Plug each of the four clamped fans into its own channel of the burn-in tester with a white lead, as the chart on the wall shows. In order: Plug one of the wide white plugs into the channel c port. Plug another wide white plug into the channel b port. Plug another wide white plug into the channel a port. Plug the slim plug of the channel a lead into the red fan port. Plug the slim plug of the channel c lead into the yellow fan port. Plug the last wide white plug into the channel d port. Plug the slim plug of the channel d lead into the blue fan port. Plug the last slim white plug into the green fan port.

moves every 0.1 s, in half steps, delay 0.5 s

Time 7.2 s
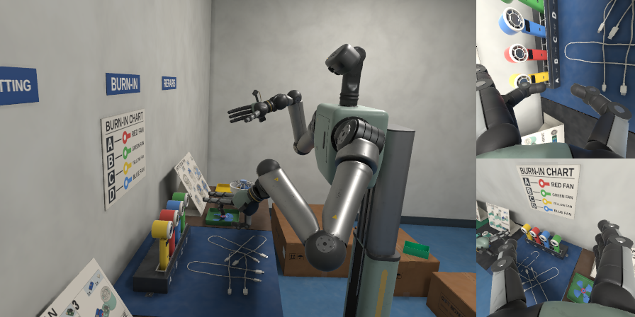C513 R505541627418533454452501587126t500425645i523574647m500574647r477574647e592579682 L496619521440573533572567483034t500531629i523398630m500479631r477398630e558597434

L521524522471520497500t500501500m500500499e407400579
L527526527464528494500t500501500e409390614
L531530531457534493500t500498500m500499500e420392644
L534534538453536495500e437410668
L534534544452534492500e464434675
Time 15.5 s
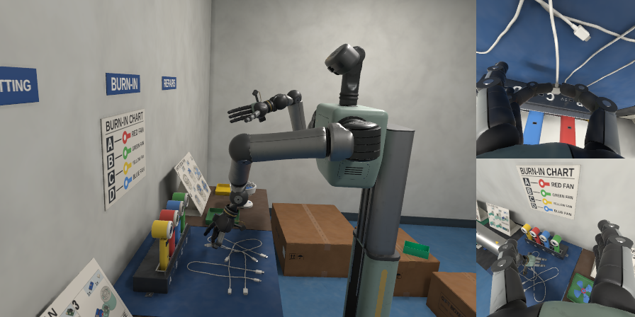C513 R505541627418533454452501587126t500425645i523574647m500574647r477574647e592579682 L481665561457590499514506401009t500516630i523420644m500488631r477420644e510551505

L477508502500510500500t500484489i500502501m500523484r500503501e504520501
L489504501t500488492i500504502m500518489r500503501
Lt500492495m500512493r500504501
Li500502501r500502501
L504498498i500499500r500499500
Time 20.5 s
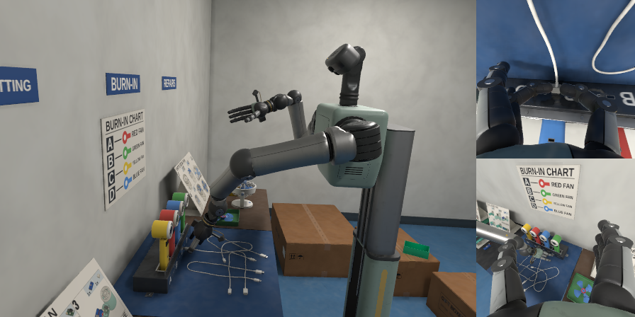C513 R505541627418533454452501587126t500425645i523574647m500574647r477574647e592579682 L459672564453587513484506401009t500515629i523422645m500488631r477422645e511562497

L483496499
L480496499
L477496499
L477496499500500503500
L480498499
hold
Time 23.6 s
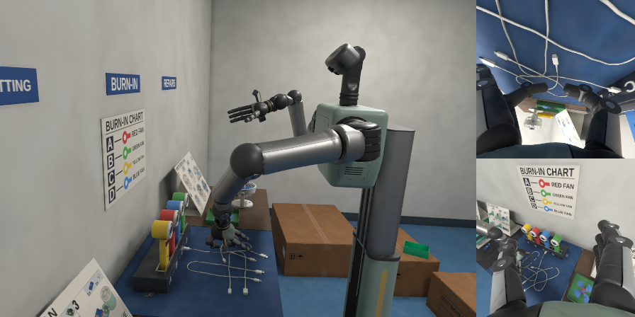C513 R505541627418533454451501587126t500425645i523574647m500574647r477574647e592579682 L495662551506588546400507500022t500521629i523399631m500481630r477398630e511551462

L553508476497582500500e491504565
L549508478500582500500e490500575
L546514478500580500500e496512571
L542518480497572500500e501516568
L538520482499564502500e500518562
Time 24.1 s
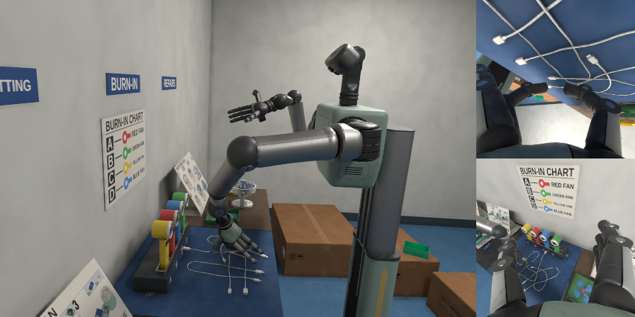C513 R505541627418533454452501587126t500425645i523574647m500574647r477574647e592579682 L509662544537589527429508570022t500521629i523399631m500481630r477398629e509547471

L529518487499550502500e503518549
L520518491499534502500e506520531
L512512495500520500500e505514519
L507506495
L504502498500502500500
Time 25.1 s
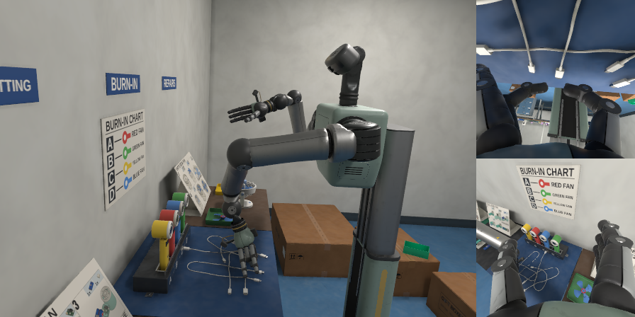C513 R505541627418533454452501587126t500425645i523574647m500574647r477574647e592579682 L525670536543589485516509598022t500521629i523399631m500481630r477398629e508553495

hold
L503506500500502500500
L503516500499504502500
L504526501499504502500e507528514
L504532501499504502500e511540509
L506530499500504500500
L504524498
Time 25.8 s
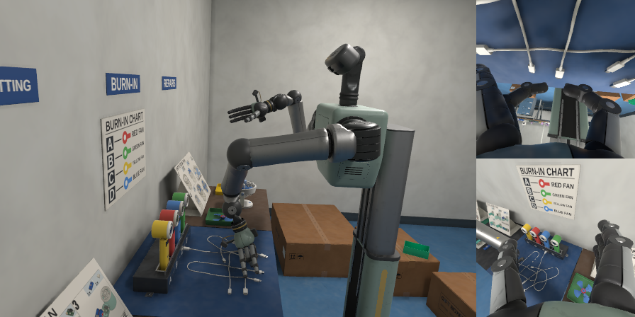C513 R505541627418533454452501587126t500425645i523574647m500574647r477574647e592579682 L525670536543589485516509598022t500521629i523399631m500481630r477398629e508553495

L503516497
L504510498500500503500
hold
Li500497497
hold
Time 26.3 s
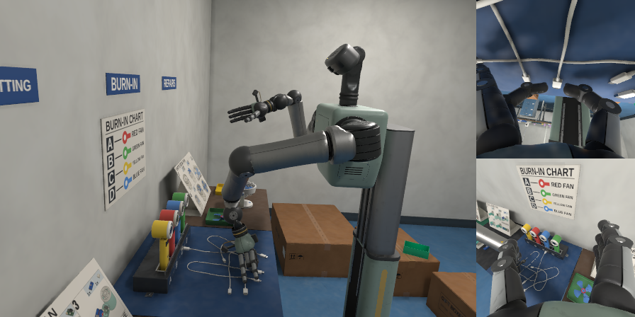C513 R505541627418533454452501587126t500425645i523574647m500574647r477574647e592579682 L526677537542589482520510597022t500521629i523399631m500481630r477398629e510560498

Li500497497
Li500497496
Lt500501502
Li500496495
L501500496i500497496
L502498494t500500501i500498497m500501500
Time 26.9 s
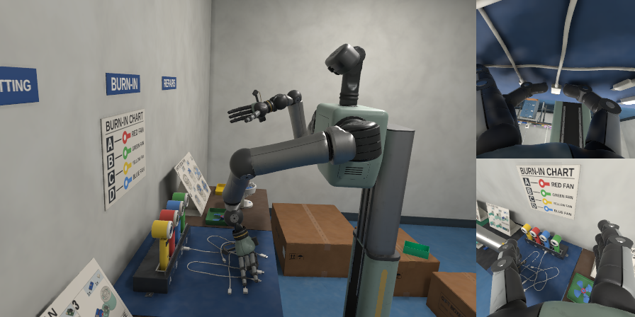C513 R505541627418533454451501587126t500425645i523574647m500574647r477574647e592579682 L526679537541590482520510597021t500520628i523398630m500481630r477398629e511562498

Lt500496500i500499499m500505500
L503502497t500495500
Lm500505500
Lt500497500m500505500
Lt500497500m500505500
L503502497t500502500m500501500
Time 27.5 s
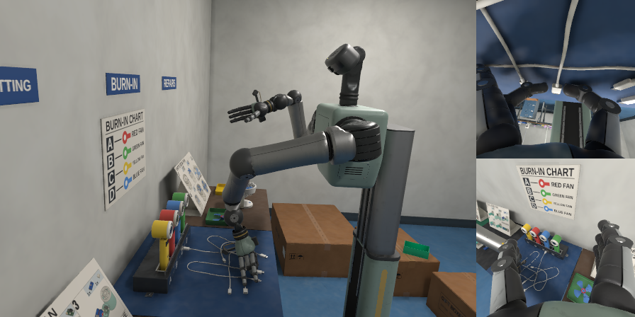C513 R505541627418533454452501587126t500425645i523574647m500574647r477574647e592579682 L526679537541590482520510597021t500520629i523399631m500481630r477398629e511562498

Lt500498499i500499499m500505498r500502502
Lt500497499i500501501m500506497r500505504
L503500497i500503502r500506505
L503498497i500503503r500506505
L503496500i500504503m500506497r500506504
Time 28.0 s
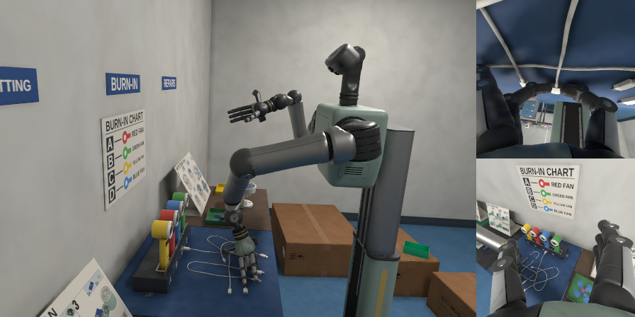C513 R505541627418533454452501587126t500425645i523574647m500574647r477574647e592579682 L526679537541590482520510597011t500516628i523399631m500488631r477398629e511562498

L503494500t500496498i500506505m500507497r500507505
Lt500495497i500506505m500508496r500507504
Lt500497499i500506505m500505498r500507504
Lr500506504
hold
Lt500496498r500503502
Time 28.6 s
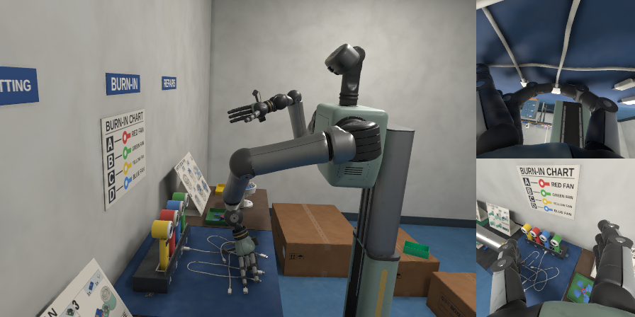C513 R505541627418533454451501587126t500425645i523574647m500574647r477574647e592579682 L526679537541590482520510597010t500516629i523401632m500489630r477406636e511562498

Lt500495497m500508496
L501494498t500491495m500513492r500501500
L501486498501498498500
L497476497501490498500t500490495m500514492
L490468497500478500500t500491495i500503502m500513493r500502501
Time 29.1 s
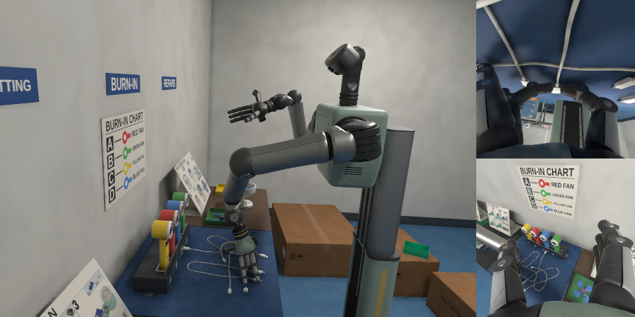C513 R505541627418533454451501587126t500425645i523574647m500574647r477574647e592579682 L526678537541590482520511597010t500516629i523404635m500489631r477414641e510561498

L481464495500464500500i500503502r500504502
L475462495502450501500r500505503
L467466496502436501500i500503502m500514491
L463472495502428501500i500503502m500513492r500503502
L460480495502424501500
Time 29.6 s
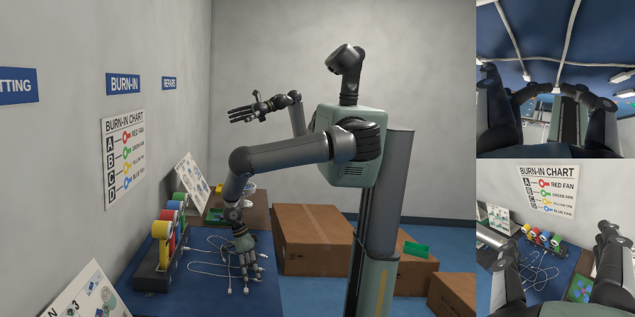C513 R505541627418533454451501587126t500425645i523574647m500574647r477574647e592579682 L526674537542589484515510598009t500516630i523407637m500489631r477416642e510560496

L458486497500422500500
L457490498500420500500m500514491
L456492497502418501500t500489493m500517489
L454494499502418501500t500491494i500501500m500514491r500501500
L454496499500422503500t500489494m500517490
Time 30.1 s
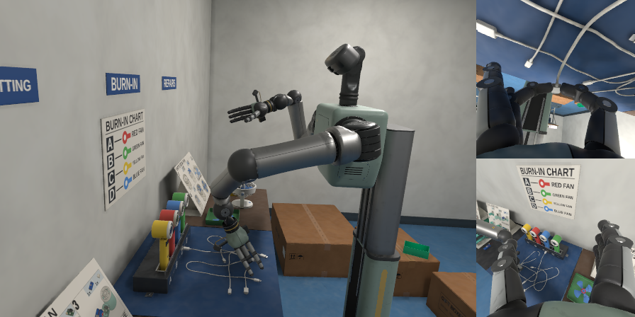C513 R505541627418533454451501587126t500425645i523574647m500574647r477574647e592579682 L517666537543590510460509591009t500516630i523412641m500489631r477421645e510557476

L454498499500422503500t500488492i500501501m500519487
L453500500500420503500t500488493i500504502m500518489
L453502500499420502500t500488492i500504502m500519488e523520475
L452502502500420500500t500486491i500501500m500521486e517520486
L449504502500420503500t500485490i500501500m500523484e513524497
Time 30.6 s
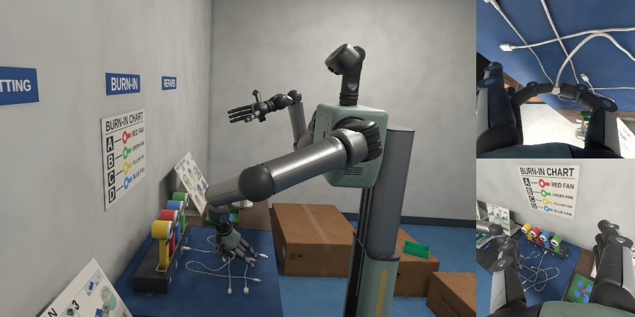C513 R505541627418533454451501587126t500425645i523574647m500574647r477574647e592579682 L504664537524590536408509538009t500516630i523414641m500489631r477423645e518563454

L448506504499420502500t500483488i500502501m500525481
L445508504499420502500i500504502
L444512505499422502500
L442514504499424502500
L441516506499430502500
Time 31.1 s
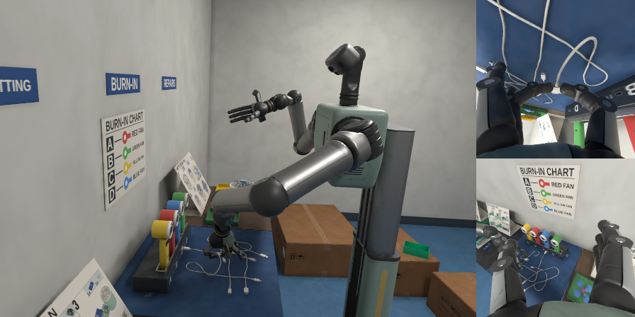C513 R505541627418533454451501587126t500425645i523574647m500574647r477574647e592579682 L489664538491590542407508464009t500516630i523417643m500489631r477423645e525569445

L447516505499444502500
L457516506499456502500
L467512502499472502500t500484489i500502500m500523483
L479508501500484500500t500486491m500521486
L490502500t500487492i500502501m500519488r500501500
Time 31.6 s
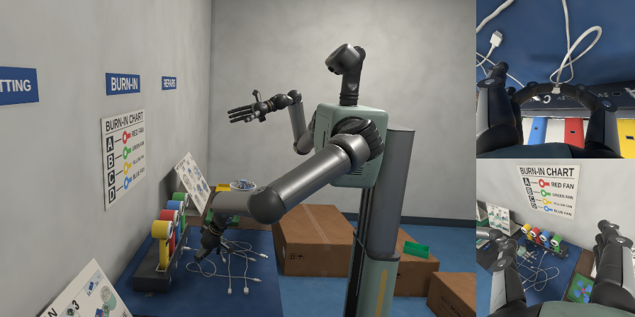C513 R505541627418533454452501587126t500425645i523574647m500574647r477574647e592579682 L472668539465591524456507411009t500516630i523420645m500489631r477423645e525577452

Lt500491494i500502501m500513492r500502501e494494508
Lt500491495i500501501r500501500
hold
Lr500499500
hold
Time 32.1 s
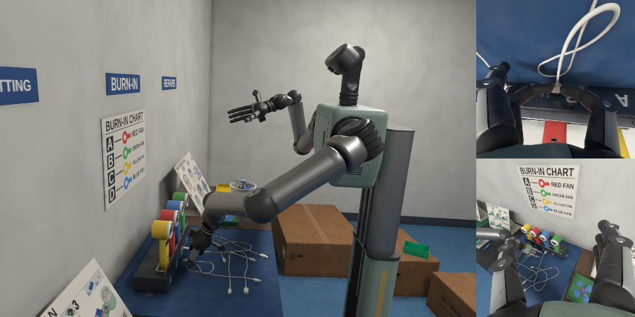C513 R505541627418533454452501587126t500425645i523574647m500574647r477574647e592579682 L462671540460591512485506401009t500516630i523423645m500489631r477423645e523582464

hold
L498498496499500504500
L494500495501500508500
L492500494502498507500
L492500494502498507500
L493500496
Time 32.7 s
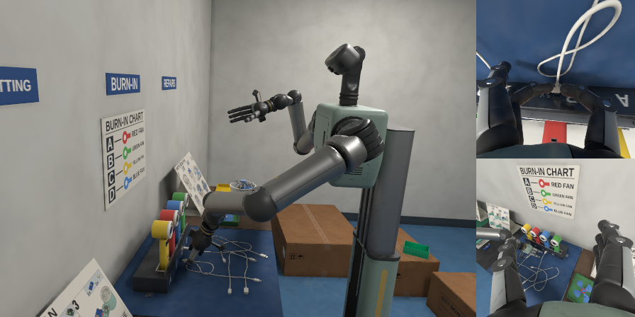C513 R505541627418533454452501587126t500425645i523574647m500574647r477574647e592579682 L462671540460591512484506401009t500516630i523423646m500489631r477423645e522582465

L493502499
L490500502
L492500501i500499499
L493498499t500490494m500514492r500499500
Lt500489493m500516490
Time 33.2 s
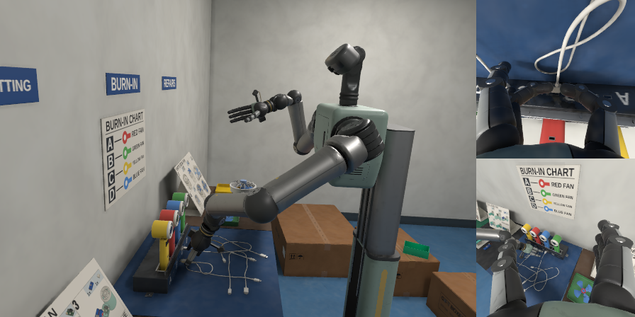C513 R505541627418533454451501587126t500425645i523574647m500574647r477574647e592579682 L460672539455588512485506401009t500516630i523423646m500489631r477423646e523582463

Lt500487492m500518488
Lt500486491m500521486
Lt500484489m500523484r500500499
Lt500483488m500525482
hold
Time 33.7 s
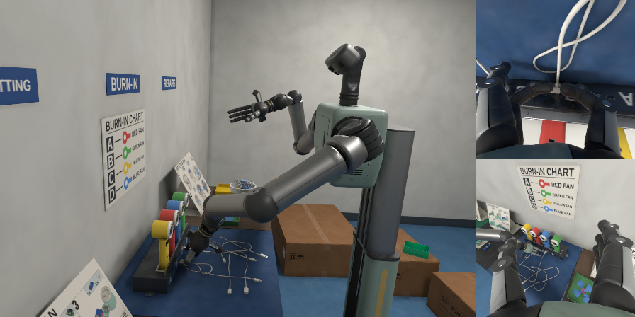C513 R505541627418533454451501587126t500425645i523574647m500574647r477574647e592579682 L459672539455588512485506401009t500516630i523423645m500489631r477423646e522582464

hold
L490496500
L487496500
L482496500
L479496501
L476496501
L476496501
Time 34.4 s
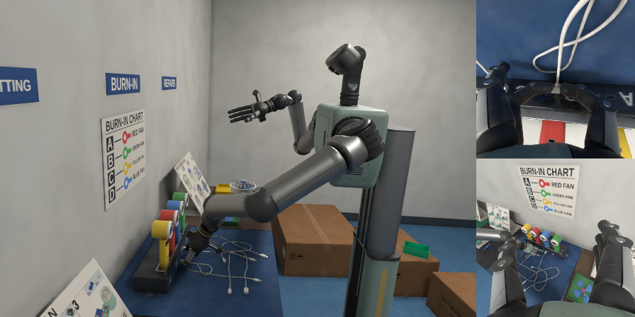C513 R505541627418533454451501587126t500425645i523574647m500574647r477574647e592579682 L459672539455588512485506401009t500516630i523422645m500489631r477422645e522582464

L477494499
L483496499
hold
hold
hold
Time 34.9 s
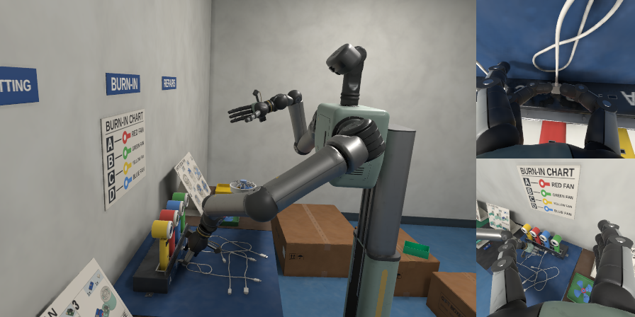C513 R505541627418533454451501587126t500425645i523574647m500574647r477574647e592579682 L457672540455588512485506401009t500515629i523422645m500488631r477422645e522582466

hold
Ri500505498r500505498
Ri500514493r500514493
Ri500523487r500523487
hold
Ri500513491r500513491
Ri500509493r500509493
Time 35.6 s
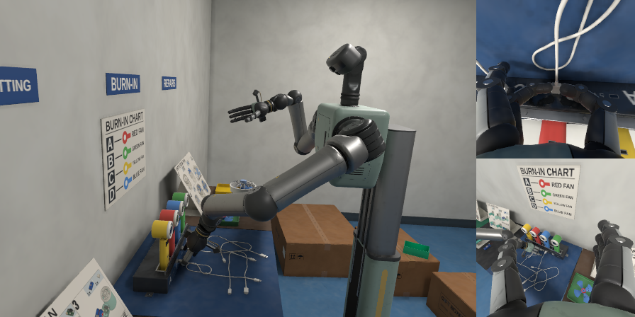C513 R505541627418533454451501587126t500425645i523574647m500574647r477574647e592579682 L456673540455588512485506401009t500515629i523422645m500488631r477422645e522582466

hold
hold
R495504493494500495500t500502500i500501499m500499500r500501499e512494505 L488496498t500487492m500521486
R487510487485500490500t500505500m500495500e525488508 L494498498t500496498m500508496
R479520478473502483500t500508500m500492500e534484510 L497500497t500501500m500501500
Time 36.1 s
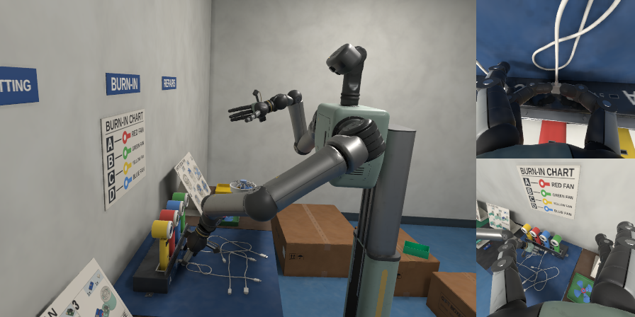C513 R505541627418533454451501587126t500425645i523596634m500574647r477596634e592579682 L456673540455588512485506401009t500515629i523422645m500488631r477422645e522582466

R471530469463504475500t500510500m500490500e531478513 L503500497m500499500
R463540457455504466500t500510500m500490500e510482510 L509496492t500501500
R459548446448504460500t500509500m500489500e492486506 L519488487t500502500m500498500
R458552434444504454500t500507499m500489499 L529476477500502500500t500504500i500498499m500496500r500498499
R460554429446504453500t500506499m500489499 L538466466t500506500i500491495m500493499r500491496
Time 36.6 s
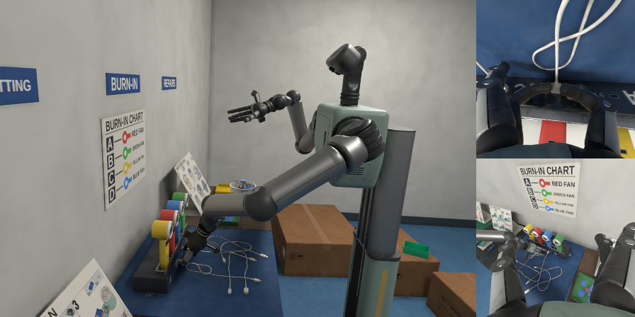C513 R504542626419533452452508587126t500427645i523602630m500572647r477602630e595578683 L456672540455588512485506401009t500515629i523422645m500488632r477422645e522582466

R464554424451504452500t500506500m500490500e458482504 L545456454500502500500t500504500i500483491m500494499r500487493
R468558419455504450500t500507500m500489497e443494497 L551450441498504499500t500502500i500483490m500497499r500483490
R472556415460504451500t500508500m500489492e434506489 L552446431i500488492r500485490
R477554414464504452500t500509500m500489488 L548448426498502499500i500491493r500489492
R484554412468502453500t500509498m500490487 L545448420497504500500i500493494r500494495
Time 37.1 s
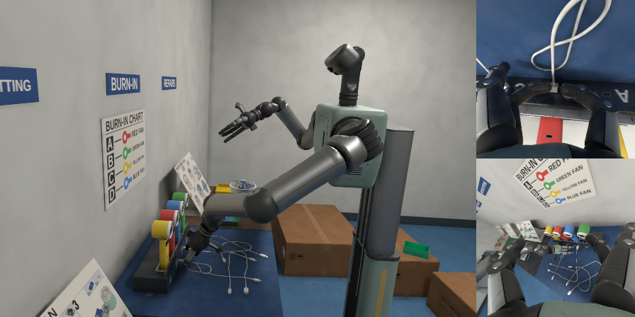C513 R493554614429536439467559574098t500440646i523601631m500555647r477601631e596572686 L460670537454588512484506401014t500517629i523422645m500486632r477422644e523581461

R490552409476500454500t500509495m500490492 L543448419
R495552408480502455500t500509492m500490496 L543448416498502499500r500498498e545452423
R499552406483502455500t500509489m500490499 L543452413498504499500e551448428
R505552409486502455500t500509487m500494499 L539452415498504499500
R511552411489502457500t500510491m500494500 L537452414498504499500r500497497
